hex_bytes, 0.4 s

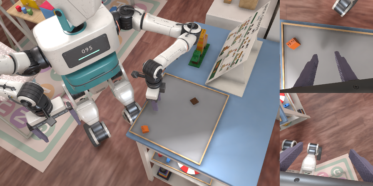R -405 839 415, 0 100 0, -86 0 -50, 128. L -30 978 597, 1 100 1, 24 -1 97, 46. Camera 1829, -9 82 56, 99 11 0

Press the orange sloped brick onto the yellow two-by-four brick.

8008008008008008000009C93C995B80980332AA37
